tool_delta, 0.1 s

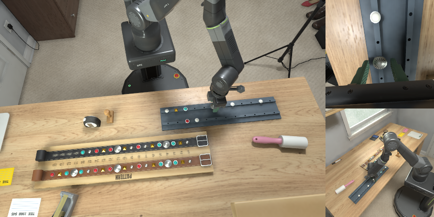R 203 891 441, 0 100 0, 9 0 -100, 46. Base. Camera 928, -5 90 43, 100 5 0

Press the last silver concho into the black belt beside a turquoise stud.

R500501502 B500500500
